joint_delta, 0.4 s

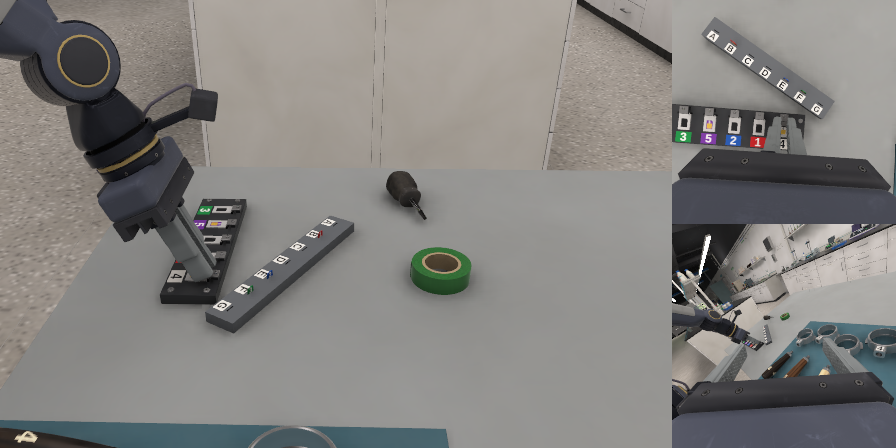R joints -4 0 -1 135 91 46 65, 385 -40 190, 47 86 -19, 79 -50 -36, 110. L joints -58 16 -96 124 23 25 135, 380 390 27, 40 8 -91, 19 -98 0, 8. Torso joints 448. Camera 633 -112 383, -19 85 -49, 98 22 0

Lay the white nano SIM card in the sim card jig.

L504500505500501499500506
